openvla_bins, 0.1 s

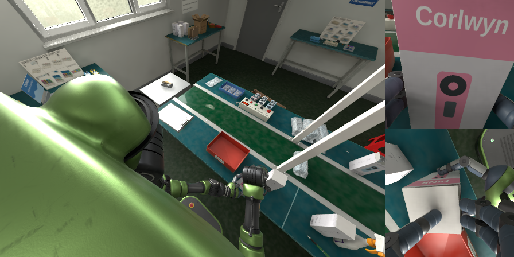R 330 286 729, 8 54 84, -89 42 -19, 22, tips 0 -19 144, 12 20 146, -12 20 147. L 347 348 830, 88 -26 41, 46 72 -52, 67, tips 0 42 145, 12 -42 147, -12 -42 147. Base. Camera 946, 0 -57 -82

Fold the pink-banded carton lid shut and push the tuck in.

126 128 127 123 122 132 46 128 128 128 128 128 128 128 128 128 128 128 128 128 128 128 144 128 128 128 128 127 128 128 127 128 128 128 128
